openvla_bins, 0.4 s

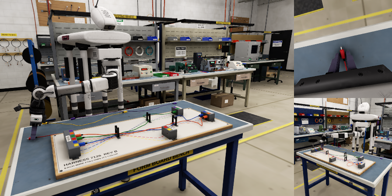R -574 193 973, -22 97 11, -49 -21 85, 21. Base. Camera 437, -1 -97 -25

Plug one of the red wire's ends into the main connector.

128 128 128 128 128 128 0 128 128 128
